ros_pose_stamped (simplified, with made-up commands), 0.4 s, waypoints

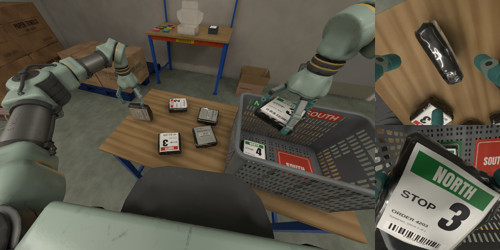R 448 -267 1011, 0 2 -100, -69 -72 -1, 142, tips 0 -75 148, 73 40 145, -71 39 146. L 604 372 876, 0 -1 -100, 100 -3 0, 102, tips 0 59 147, 51 -29 146, -51 -29 147. Base. Camera 103 11 1311, 63 9 -77, 14 -99 0
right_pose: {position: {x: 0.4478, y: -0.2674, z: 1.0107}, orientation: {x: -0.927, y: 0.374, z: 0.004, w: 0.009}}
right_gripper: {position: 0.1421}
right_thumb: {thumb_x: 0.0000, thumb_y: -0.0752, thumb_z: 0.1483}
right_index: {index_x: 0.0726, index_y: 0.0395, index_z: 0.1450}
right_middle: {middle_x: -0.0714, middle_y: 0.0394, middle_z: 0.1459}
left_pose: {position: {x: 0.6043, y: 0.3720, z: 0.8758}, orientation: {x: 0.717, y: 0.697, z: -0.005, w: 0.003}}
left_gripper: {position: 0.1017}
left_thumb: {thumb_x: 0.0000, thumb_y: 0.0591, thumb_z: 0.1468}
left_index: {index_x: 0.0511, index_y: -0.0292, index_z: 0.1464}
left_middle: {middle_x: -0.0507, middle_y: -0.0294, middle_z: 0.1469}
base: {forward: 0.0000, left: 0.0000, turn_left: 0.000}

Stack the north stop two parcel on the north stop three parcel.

right_pose: {position: {x: 0.4413, y: -0.2812, z: 0.8613}, orientation: {x: -0.993, y: 0.120, z: 0.002, w: 0.001}}
right_gripper: {position: 0.1287}
right_thumb: {thumb_x: 0.0010, thumb_y: -0.0486, thumb_z: 0.1521}
right_index: {index_x: 0.0296, index_y: 0.0176, index_z: 0.1510}
right_middle: {middle_x: -0.0314, middle_y: 0.0224, middle_z: 0.1519}
left_pose: {position: {x: 0.6037, y: 0.3721, z: 0.8674}, orientation: {x: 0.717, y: 0.697, z: -0.001, w: 0.001}}
left_gripper: {position: 0.1016}
left_thumb: {thumb_x: 0.0000, thumb_y: 0.0586, thumb_z: 0.1468}
left_index: {index_x: 0.0512, index_y: -0.0291, index_z: 0.1463}
left_middle: {middle_x: -0.0505, middle_y: -0.0299, middle_z: 0.1471}
base: {forward: 0.0000, left: -0.0002, turn_left: 0.000}
